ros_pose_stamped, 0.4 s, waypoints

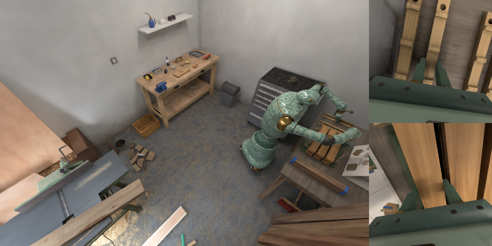R 540 40 913, 0 0 -100, -100 1 0, 55. L 485 503 838, 37 -1 -93, -1 -100 0, 23. Base. Camera 156 -1453 2236, -51 41 -75, 69 72 -8
right_pose: {position: {x: 0.5397, y: 0.0403, z: 0.9127}, orientation: {x: -0.704, y: 0.711, z: 0.001, w: 0.000}}
right_gripper: {position: 0.0545}
left_pose: {position: {x: 0.4845, y: 0.5026, z: 0.8380}, orientation: {x: 0.982, y: -0.006, z: 0.188, w: 0.003}}
left_gripper: {position: 0.0229}
base: {forward: 0.0000, left: 0.0000, turn_left: 0.000}

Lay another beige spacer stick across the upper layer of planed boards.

right_pose: {position: {x: 0.5398, y: 0.0397, z: 0.9145}, orientation: {x: -0.704, y: 0.710, z: 0.001, w: 0.000}}
right_gripper: {position: 0.0695}
left_pose: {position: {x: 0.4829, y: 0.4757, z: 0.8925}, orientation: {x: 0.982, y: -0.006, z: 0.189, w: 0.002}}
left_gripper: {position: 0.0000}
base: {forward: -0.0001, left: 0.0000, turn_left: 0.000}
